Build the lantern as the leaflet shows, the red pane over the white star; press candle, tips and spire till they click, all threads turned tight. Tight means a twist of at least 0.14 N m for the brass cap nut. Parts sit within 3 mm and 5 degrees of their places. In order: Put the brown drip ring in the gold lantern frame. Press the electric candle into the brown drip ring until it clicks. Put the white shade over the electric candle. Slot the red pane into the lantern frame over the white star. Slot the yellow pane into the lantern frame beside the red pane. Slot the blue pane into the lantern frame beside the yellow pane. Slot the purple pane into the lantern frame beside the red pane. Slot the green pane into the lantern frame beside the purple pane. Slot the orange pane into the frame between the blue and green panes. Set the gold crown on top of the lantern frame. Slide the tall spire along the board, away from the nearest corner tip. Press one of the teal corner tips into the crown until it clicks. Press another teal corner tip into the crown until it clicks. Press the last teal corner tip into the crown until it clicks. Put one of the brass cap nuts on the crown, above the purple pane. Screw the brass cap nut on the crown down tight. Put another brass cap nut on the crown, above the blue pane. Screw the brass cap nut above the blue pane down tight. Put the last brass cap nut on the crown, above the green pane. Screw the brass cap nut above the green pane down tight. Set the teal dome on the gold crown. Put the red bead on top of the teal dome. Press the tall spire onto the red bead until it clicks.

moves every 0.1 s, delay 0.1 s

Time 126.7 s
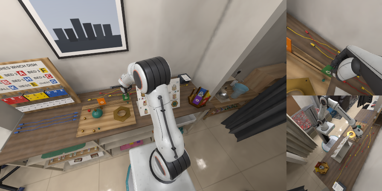C548 R456677412501600495476506597000t521558676i533576678m508577677r486557589l470556580e506547312 E485548

Rr500501496l500501497
hold
R501491500i498489495r500501496l500501497
R501479501
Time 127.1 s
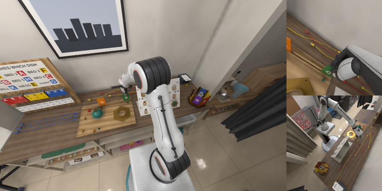C548 R456677412501600495476506597000t521558676i533576678m509577677r486558584l470558576e506547312 E485548

R506465505500503500500
R516456511500509499500r499502498l500501498
R524450517500513499500
R528447520501515499500
